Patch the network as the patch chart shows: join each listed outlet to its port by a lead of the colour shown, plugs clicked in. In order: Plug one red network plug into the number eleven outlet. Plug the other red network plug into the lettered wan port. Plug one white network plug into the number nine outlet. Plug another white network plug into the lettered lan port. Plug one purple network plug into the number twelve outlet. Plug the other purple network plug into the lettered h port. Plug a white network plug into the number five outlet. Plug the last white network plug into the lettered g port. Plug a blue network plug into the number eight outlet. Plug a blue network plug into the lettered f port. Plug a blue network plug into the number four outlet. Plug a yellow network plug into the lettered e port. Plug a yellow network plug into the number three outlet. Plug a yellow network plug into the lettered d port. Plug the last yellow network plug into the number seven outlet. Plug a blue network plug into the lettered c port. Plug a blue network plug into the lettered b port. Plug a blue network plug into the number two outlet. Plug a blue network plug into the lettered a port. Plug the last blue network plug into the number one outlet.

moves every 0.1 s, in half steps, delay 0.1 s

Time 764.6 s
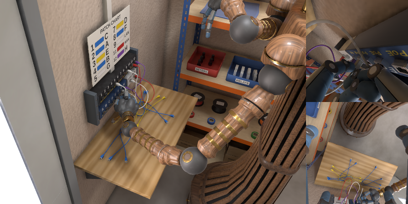C541 R595664586513597480429495430195t500390679i609500679m500609679r391500679e594621500 L471759562484499599401499484000t500479646i511491678m500524605r489491678e552726422

Lr516512490
hold
Lt500495494
L492498505
L498498504
L504498504
L510500503
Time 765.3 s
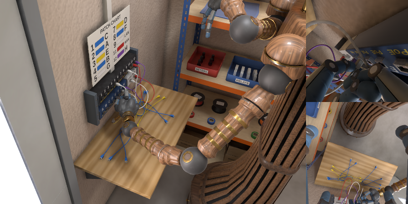C541 R595664586513597480429495430195t500390679i609500679m500609679r391500679e594621500 L472759562484499599401499484000t500479646i511493677m500525604r489493678e553726422

L512500501
L510498501
L506498501
hold
hold
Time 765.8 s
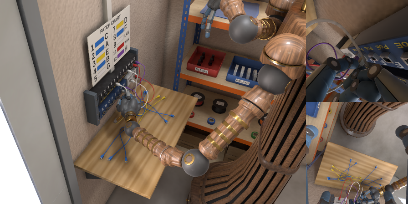C541 R594664586513597479429495430195t500390679i609500679m500609679r391500679e594621500 L474759562483499598402500483000t500479645i511502678m500524605r489502678e555727420

Li508500501r492500501
Lt500495495
hold
Lt500495495i508499500r492499500
L504498502t500495496i505499500r497498500
Lt500495495i502499501
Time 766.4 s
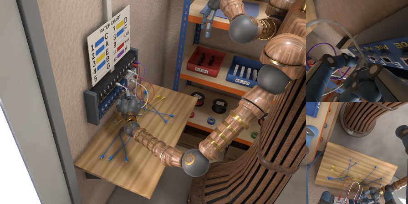C541 R594664586513597480429495430195t500390679i609500679m500609679r391500679e594621500 L474759562482499598402500482000t500479647i518502678m500524604r481502678e555727420

Lt500495492i500499501
Lt500495492r501499501
Lt500495492i499499500
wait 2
Lt500495495
L504498498
L505498492t500495495
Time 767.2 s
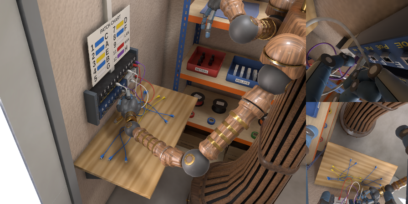C541 R595664586513597480429495430195t500390679i609500679m500609679r391500679e594621500 L474759562482499598402500482000t500479646i520500679m500524604r480500679e555727420

L508498481t500495495
L511498469t500495496
L512496453t500495495
L512496437t500495492
L512498427498504502500t500495492
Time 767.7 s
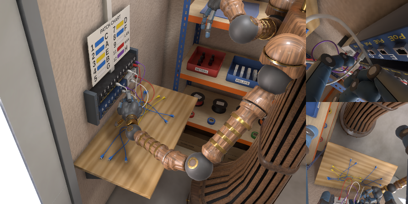C541 R595664586513597479429495430195t500390679i609500679m500609679r391500679e594621500 L476759556482500598402500482000t500479649i520500679m500524605r480500679e558726414

L511496423496506504500t500495492
L516494430495510510500t500495493
L521492442491516515500
L524490456490522519500t500495494
L525488466488524523500t500495495
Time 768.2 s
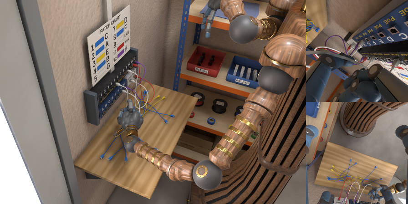C541 R595664586513597479429495430195t500390679i609500679m500609679r391500679e594621500 L480759535489503599401492489000t500479646i520500679m500524604r480500679e563720402

L528488471488526525500
L530488473488526525500t500495496
L530488475488526525500t500495495
L530488477488526525500t500495492
L533490483488528525500t500495492
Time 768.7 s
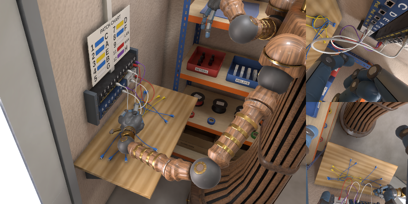C541 R594664586513597479429495430195t500390679i609500679m500609679r391500679e594621500 L488757526509514599406470513000t500479648i520500679m500524605r480500679e558708396

L535494491490528525500t500495492
L536498501490528525500
L539500507490528525500
L539502511492526525500t500495495
L539502515492526525500
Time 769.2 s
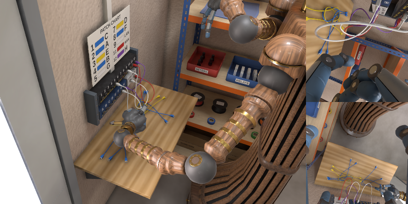C541 R595664586513597480429495430195t500390679i609500679m500609679r391500679e594621501 L498756523529528592422451539000t500479646i520500679m500524604r480500679e552699396

L542502516492528523500t500495495
L541502514492528523500t500495496
L542502516494528525500t500495495
L542504516494528525500t500495492
L542504516494528525500t500495492
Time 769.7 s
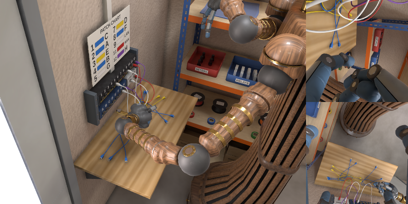C541 R595664586513597480429495430195t500390679i609500679m500609679r391500679e594621500 L509758527543542580448439560000t500479649i520500679m500524605r480500679e545692399

L541502514494528523500t500495492e470468521
L542502516494528523500e470468523
L542504516496528524500e474474522
L542504516496528522500t500495494
L544502516496528522500t500495495
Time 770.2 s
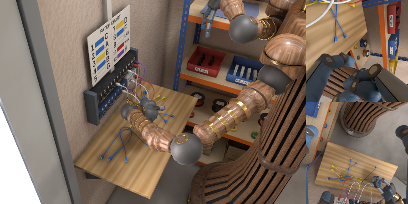C541 R595664586513597480429495430195t500390679i609500679m500609679r391500679e594621500 L519760530551555566478434572000t500479646i520500679m500524604r480500679e538684403

L544502516496530522500
L544504516496530522500t500495496
L544502516498530522500t500495495
L544502516498530522500t500495492
L542504516498528522500t500495492
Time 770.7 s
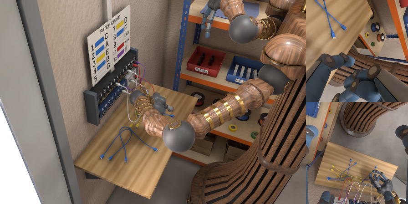C541 R595664586513597480429495430195t500390679i609500679m500609679r391500679e594621500 L532762534554570548517436575000t500479648i520500679m500524605r480500679e531676410

L540506519498528520500t500495492
L534508523498530520500
L527510528498530522500t500495494
L519512532498530522500
L513512539498530520500t500495495
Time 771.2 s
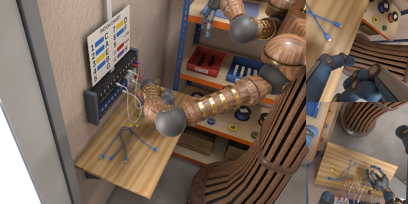C541 R595664586513597480429495430195t500390679i609500679m500609679r391500679e594621500 L541765539549581532550444566000t500479646i520500679m500524604r480500679e524669422

L510514541498530520500t500495495
L508516541500530522500t500495496
L508518541500530522500t500495495
L508518541500530520500t500495492
L508518541500530520500t500495492
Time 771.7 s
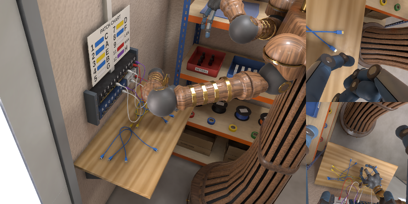C541 R594664586513597480429495430195t500390679i609500679m500609679r391500679e594621500 L542770549539590518577457548000t500479648i520500679m500524605r480500679e517664442

L508518539500530520500t500495492
L508516539500532520500
L506516542500532522500
L508518541500530522500t500495495
L508518541500530520500
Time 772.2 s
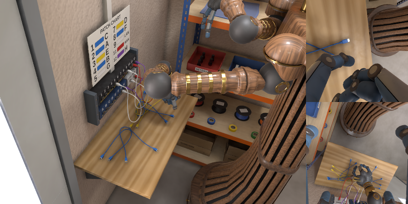C541 R595664586513597480429495430195t500390679i609500679m500609679r391500679e594621500 L543775559527596508593472524000t500479646i520500679m500524604r480500679e514662463

L508518541500530520500t500495495
L508518539500530520500t500495495
L510520539500532520500
L509522537502532520500t500495492
L513526533502526518500
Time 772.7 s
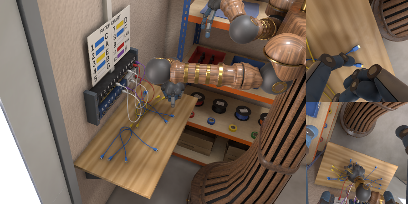C541 R595664586513597480429495430195t500390679i609500679m500609679r391500679e595621500 L544781570510599502599490495000t500479648i520500679m500524605r480500679e515660483

L520536524499522514500t500495492
L525546516501516510500
L529548507501510508500t500495494
L528542500501506506500
L524532496t500495495
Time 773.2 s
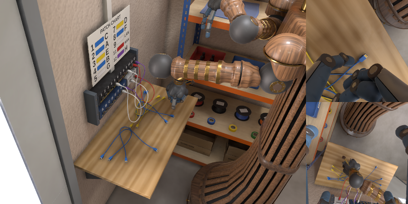C541 R595664586513597480429495430195t500390679i609500679m500609679r391500679e595621500 L548793577497600501596503473000t500479646i520500679m500524604r480500679e518665496

L516522497
Lt500495496
Lt500495495
Lt500495492
Lt500495492
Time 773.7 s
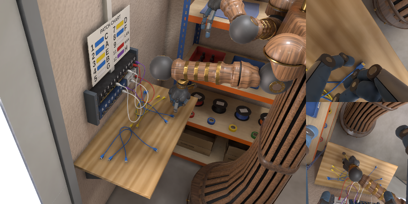C541 R595664586513597479429495430195t500390679i609500679m500609679r391500679e595621500 L552798577496600502596505472000t500479647i520500679m500524605r480500679e519669498

L500500498t500495492
L495504494500500498500
L489508491500498496500t500495494
L483512487498498496500
L481518486497498494500t500495495
L483524485497498494500t500495495
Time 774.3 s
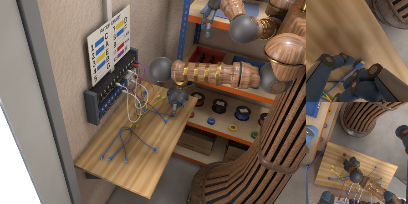C541 R595664586513597479429495430195t500390679i609500679m500609679r391500679e595621500 L549800575498600501596502473000t500479646i520500679m500524604r480500679e518670495

L485524487498498496500t500495496
L489520491500498498500t500495495
L494514497t500495492
L500510500t500495492
L504506500t500495492
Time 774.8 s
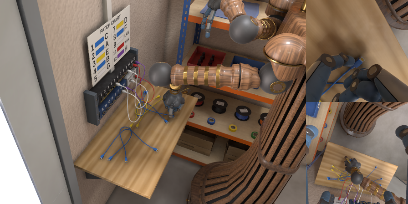C541 R595664586513597479429495430195t500390679i609500679m500609679r391500679e595621500 L545806572502600500597498474000t500479648i520500679m500524605r480500679e518673492

hold
Lt500495494
hold
Lt500495495
Lt500495495
L502500502t500495496
L502502502t500495495
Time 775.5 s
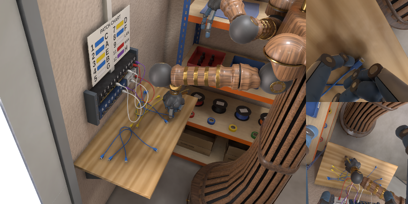C541 R595664586513597479429495430195t500390679i609500679m500609679r391500679e595621500 L545807571502600500597499474000t500479647i520500679m500524604r480500679e518674492

L502502502t500495492
L502502502498500500500t500495492
L502502502t500495492
hold
L502500502
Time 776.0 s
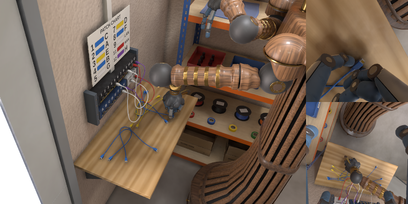C541 R595664586513597479429495430195t500390679i609500679m500609679r391500679e595621500 L545808572502600499597498474000t500479646i520500679m500524605r480500679e519675493

Lt500495494
Lt500495495
Lt500495495r500500499
Lt500495495i492500499r508500499
hold
Lt500495492i492500499
Li492500499
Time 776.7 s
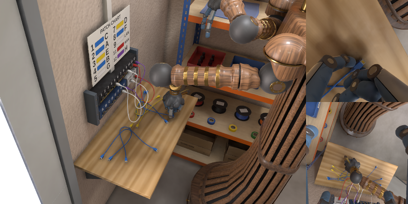C541 R595664586513597479429495430195t500390679i609500679m500609679r391500679e595621500 L545808572502600499597498474000t500479648i516500679m500524605r485500679e519675494

hold
Li492501499
hold
Li491501497
Lt500495495i488501495
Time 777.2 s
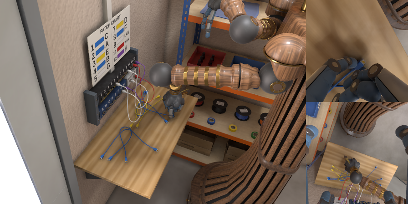C541 R595664586513597479429495430195t500390679i609500679m500609679r391500679e595621500 L545807572502600499597498474000t500479646i513500681m500524604r483500681e519675493

Lt500495496i487502493
Lt500495496i489502494
Li493501496
Lt500495492i496501497
L502502498i498500498
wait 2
L502500500
hold
Lt500495495i496499498
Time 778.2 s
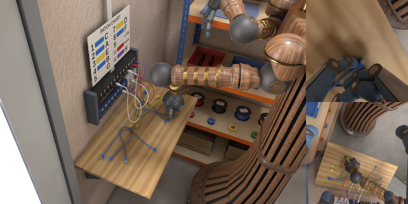C541 R595664586513597479429495430195t500390679i609500679m500609679r391500679e595621500 L545807572502600499597498474000t500479646i513501680m500525604r483500680e519675493

Li493499497
Lt500495496i491498495
Lt500495495i489498493
Lt500495492r508500498
Li488500493r508500499
L502500500i487501493
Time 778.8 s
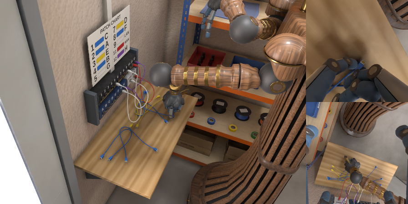C541 R595664586513597479429495430195t500390679i609500679m500609679r391500679e595621500 L545807572502600499597498474000t500479647i511499679m500524605r483500681e519675493

Li486502492
Li486503492
Lt500495495i486503493
hold
hold
